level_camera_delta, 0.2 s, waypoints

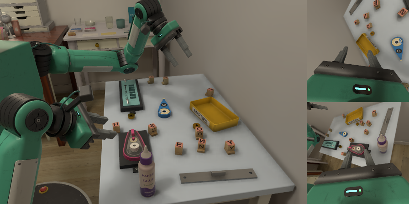R -125 353 480, 52 60 61, 53 34 -78, 39. L 93 295 803, 56 75 -35, -57 65 50, 64. Base. Camera 560, -1 51 86, 100 2 0

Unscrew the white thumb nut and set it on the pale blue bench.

R502495522502521524500 L520525463489482526500 B500500500
